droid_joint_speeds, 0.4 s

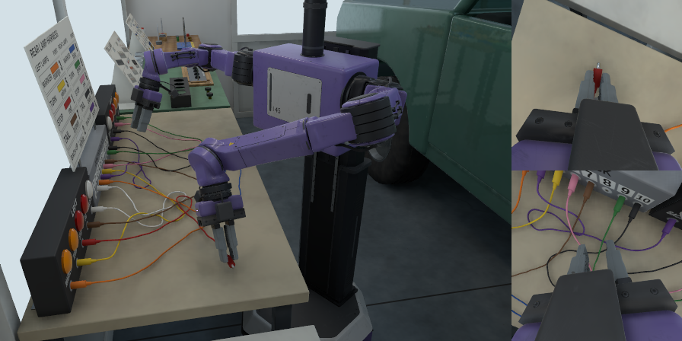R joints 102 110 86 136 -72 -90 53, 398 -411 118, 42 0 -91, -1 -100 0, 30. L joints 105 29 63 92 -66 -108 165, 561 204 42, 19 46 -87, 93 -37 0, 12. Torso joints 711. Base. Camera 1032 766 626, -62 -63 -46, -71 70 0

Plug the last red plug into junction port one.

[0.00, 0.00, -0.01, 0.00, -0.01, 0.01, 0.00, 0.69, 0.13, 0.15, 0.16, 0.31, -0.08, -0.03, -0.40, 1.00, 0.001, 0.000, 0.000, 0.000]
